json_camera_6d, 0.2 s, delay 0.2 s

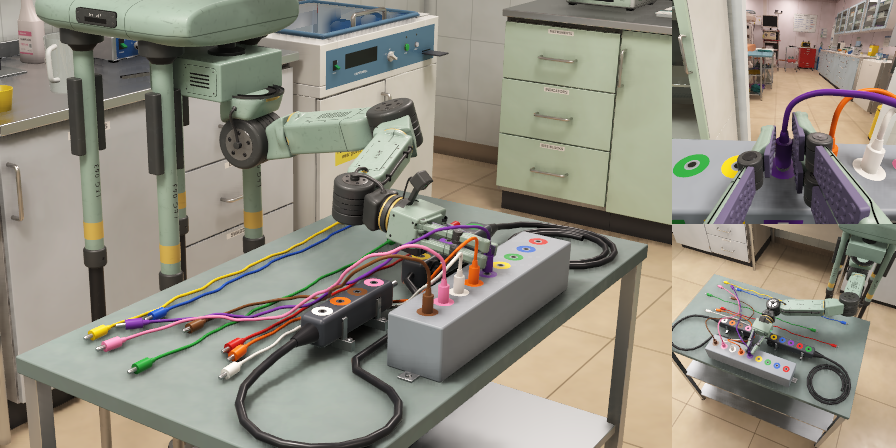R 221 38 1700, 79 32 -53, -60 21 -77, 14. Base. Camera 1576, 1 -94 -33
{"arm": {"position": [0.221, 0.038, 1.700], "rotation": [0.137, -0.922, -0.362, -0.603, 0.213, -0.769], "gripper": 0.014}, "base": [0.000, 0.000, 0.000]}

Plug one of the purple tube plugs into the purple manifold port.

{"arm": {"position": [0.223, 0.066, 1.709], "rotation": [0.178, -0.902, -0.393, -0.600, 0.217, -0.770], "gripper": 0.000}, "base": [0.000, 0.000, 0.000]}
